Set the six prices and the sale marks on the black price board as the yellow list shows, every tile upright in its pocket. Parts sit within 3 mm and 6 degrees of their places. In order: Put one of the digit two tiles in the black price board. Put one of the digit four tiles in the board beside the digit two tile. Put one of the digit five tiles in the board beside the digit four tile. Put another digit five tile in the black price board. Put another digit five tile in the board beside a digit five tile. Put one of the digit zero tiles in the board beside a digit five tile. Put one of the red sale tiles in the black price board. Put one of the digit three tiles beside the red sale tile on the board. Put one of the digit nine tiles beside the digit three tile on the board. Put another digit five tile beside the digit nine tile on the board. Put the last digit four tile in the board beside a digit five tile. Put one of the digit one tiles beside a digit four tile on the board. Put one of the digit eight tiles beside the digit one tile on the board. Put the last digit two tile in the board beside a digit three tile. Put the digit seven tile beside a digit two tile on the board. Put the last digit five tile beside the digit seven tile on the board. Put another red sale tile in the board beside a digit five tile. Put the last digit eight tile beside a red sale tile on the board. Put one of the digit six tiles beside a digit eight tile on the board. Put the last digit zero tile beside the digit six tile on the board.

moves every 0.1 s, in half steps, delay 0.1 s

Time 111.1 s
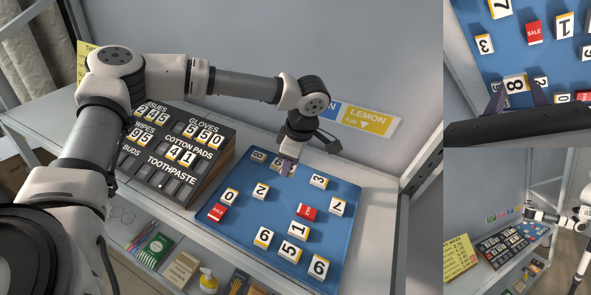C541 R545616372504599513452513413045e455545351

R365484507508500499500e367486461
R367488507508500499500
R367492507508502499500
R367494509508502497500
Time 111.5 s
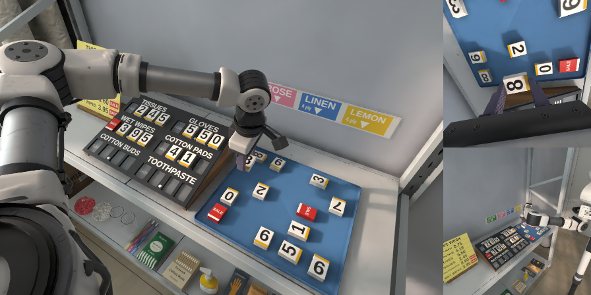C541 R516613374506598520452520415045e427542341

R371500509508500497500
R389510511508500499500
R415520511506500501500
R451526510
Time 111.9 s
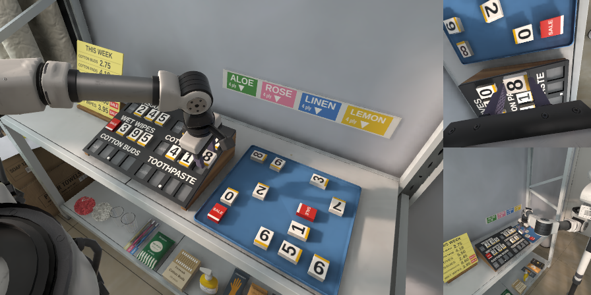C541 R493615377507596525452526416045e407543327

R481528508
R498518506
hold
hold
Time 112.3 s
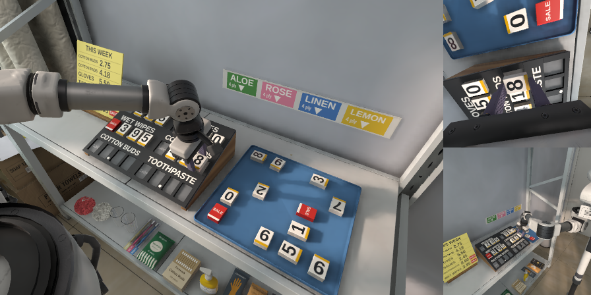C541 R490619378507596525452526416045e406545326

R502508504502500500500
R503516506
R505516506
R504512504
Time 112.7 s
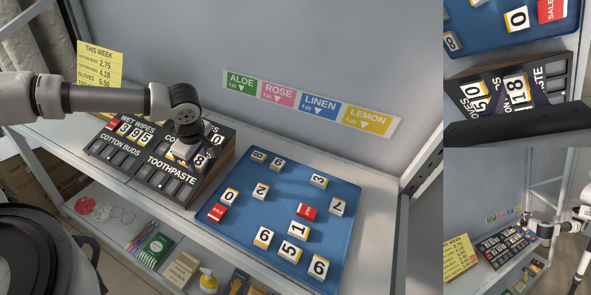C541 R491621379507596526452526417045e407546327

R506510504
R506508504502502496500
R504508502503504490500
R500508502503504486510
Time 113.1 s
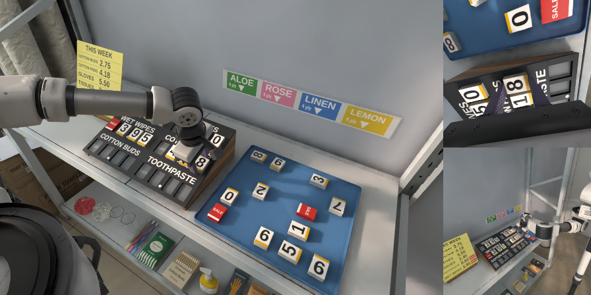C541 R492623379510596527451529417045e406548327

R500506502501502490509
R500502502501502494500
hold
R500500500500500500500
